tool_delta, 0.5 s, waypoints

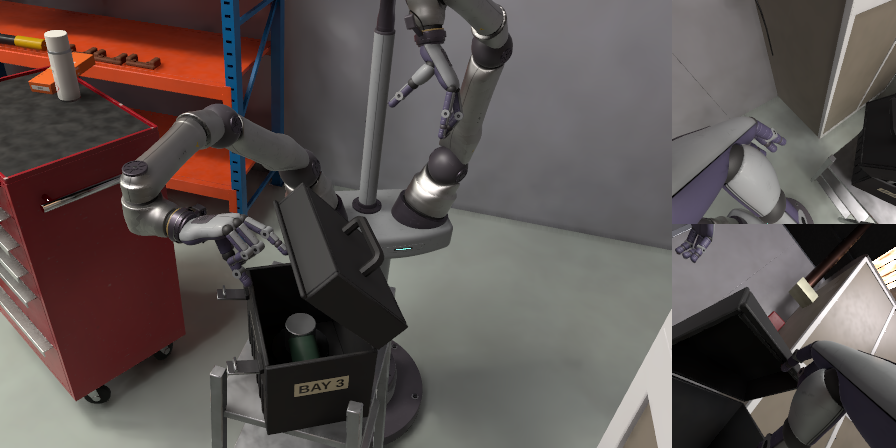R -94 697 815, 69 61 -39, 58 -79 -21, 61, tips 17 -5 137, 28 109 137, 6 36 98, -11 31 88. L 207 552 1154, -41 90 -17, -84 -30 45, 106, tips 17 12 136, 28 -115 137, 6 -116 138, -18 -116 134. Camera 1825, 3 59 81, 100 -6 0

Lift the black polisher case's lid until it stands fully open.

R551589517497496494501t500500500i500501500m500500500r500500500 L500500500500500500500
